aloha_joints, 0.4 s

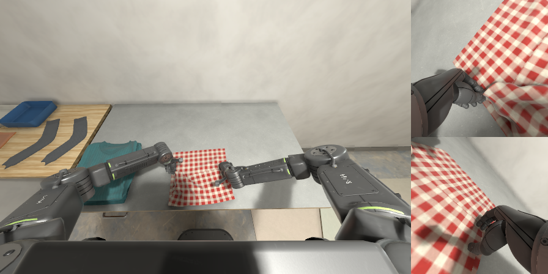R joints 60 31 -120 97 4 -53 103, 436 -94 813, 1 -1 -100, 98 22 1, 38, tips 12 14 105, 17 64 105, 3 65 105, -11 65 102, -23 67 92. L joints 43 38 -78 86 48 -65 53, 437 174 823, -50 -1 -87, -87 0 50, 0, tips 12 -39 105, 18 -45 106, 4 -37 105, -10 -39 103, -23 -40 92. Torso joints 867. Base. Head 0 52. Camera 129 0 1530, 61 0 -79, 0 -100 0
[0.749, 0.670, -1.367, 1.501, 0.842, -1.136, 0.927, 0.00, 0.012, -0.039, 0.105, 0.018, -0.045, 0.106, 0.004, -0.037, 0.105, -0.010, -0.039, 0.103, -0.023, -0.040, 0.092, 1.053, 0.544, -2.088, 1.692, 0.070, -0.920, 1.800, 0.47, 0.012, 0.014, 0.105, 0.017, 0.064, 0.105, 0.003, 0.065, 0.105, -0.011, 0.065, 0.102, -0.023, 0.067, 0.092, 0.867, 0.000, 0.000, 0.000, 0.000, 0.906]

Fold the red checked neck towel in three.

[0.750, 0.669, -1.367, 1.500, 0.843, -1.137, 0.926, 0.00, 0.017, -0.073, 0.085, 0.016, -0.022, 0.095, 0.004, -0.029, 0.099, -0.010, -0.039, 0.102, -0.023, -0.040, 0.092, 1.045, 0.550, -2.089, 1.700, 0.057, -0.927, 1.805, 0.31, 0.012, 0.021, 0.105, 0.017, 0.059, 0.106, 0.003, 0.056, 0.106, -0.011, 0.056, 0.102, -0.023, 0.060, 0.092, 0.867, 0.000, 0.000, 0.000, -0.001, 0.906]
